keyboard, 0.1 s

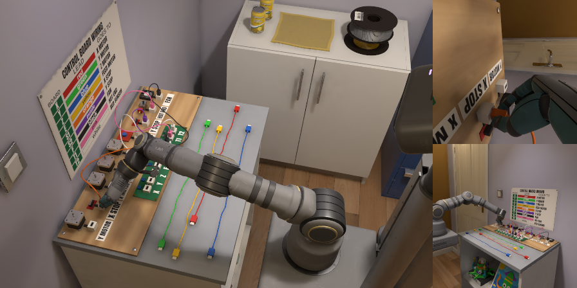R -331 1057 743, -66 75 9, -22 -7 -97, 2, tips 12 30 104, 14 52 105, 6 37 53. Base. Camera 1960, 0 74 68, 100 0 0

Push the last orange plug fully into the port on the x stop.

> thumb -1 -2 -1 index 0 2 0
